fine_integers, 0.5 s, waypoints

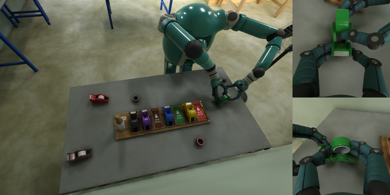R 502 105 68, 81 30 -51, 35 -94 -1, 44, tips 0 -31 145, 12 30 146, -12 31 146. L 489 166 39, 24 -64 -73, -94 -35 1, 38, tips 0 28 145, 12 -27 146, -12 -27 146. Base. Camera 872 -544 879, -49 12 -87, 18 98 3
50215,10524,6806,-25431,-4513,-14495,4442,0,-3083,14485,1151,3018,14616,-1152,3120,14635,48922,16613,3882,21316,-14688,8293,3831,0,2818,14527,1152,-2725,14583,-1151,-2722,14585,0,0,0

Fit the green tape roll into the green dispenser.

50118,10476,6038,-25377,-4504,-14589,5203,0,-3393,14491,1151,3323,14616,-1152,3437,14636,48860,16569,3752,21190,-14807,8256,2370,0,425,13733,1152,-758,13924,-1151,-806,14022,23,27,4
